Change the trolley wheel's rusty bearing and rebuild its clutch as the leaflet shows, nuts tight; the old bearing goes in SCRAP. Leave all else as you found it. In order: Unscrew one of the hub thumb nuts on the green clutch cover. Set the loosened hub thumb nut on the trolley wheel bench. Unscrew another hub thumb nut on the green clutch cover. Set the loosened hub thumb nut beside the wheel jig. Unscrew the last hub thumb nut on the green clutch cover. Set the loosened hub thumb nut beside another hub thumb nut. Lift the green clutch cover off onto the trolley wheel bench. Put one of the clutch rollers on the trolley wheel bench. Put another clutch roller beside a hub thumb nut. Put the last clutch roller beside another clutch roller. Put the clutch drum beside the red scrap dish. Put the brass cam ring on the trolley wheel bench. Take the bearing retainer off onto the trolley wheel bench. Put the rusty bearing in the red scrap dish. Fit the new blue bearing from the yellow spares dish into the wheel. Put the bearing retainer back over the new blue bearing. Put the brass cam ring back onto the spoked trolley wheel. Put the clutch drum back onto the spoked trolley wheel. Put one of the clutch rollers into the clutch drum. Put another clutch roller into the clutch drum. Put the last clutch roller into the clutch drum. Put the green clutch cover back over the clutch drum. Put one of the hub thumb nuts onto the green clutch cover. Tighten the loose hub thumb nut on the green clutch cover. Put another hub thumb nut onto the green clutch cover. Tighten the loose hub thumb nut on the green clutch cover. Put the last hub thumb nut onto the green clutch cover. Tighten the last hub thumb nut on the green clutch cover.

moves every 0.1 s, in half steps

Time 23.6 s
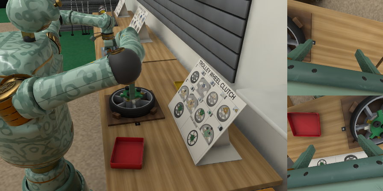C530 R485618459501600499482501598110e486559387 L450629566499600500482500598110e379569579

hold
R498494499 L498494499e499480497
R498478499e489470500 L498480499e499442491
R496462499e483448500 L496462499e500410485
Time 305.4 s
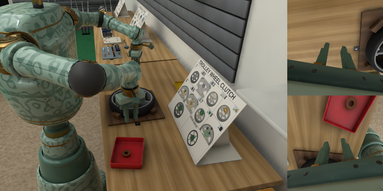C530 R486645445500600500414500449030e463565381 L490646570500600500484500401030e433580614

hold
hold
hold
hold
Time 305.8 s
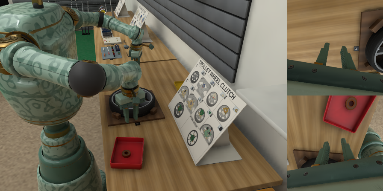C530 R486645445500600500414500449030e463565381 L490646570500600500484500401030e433580614

done
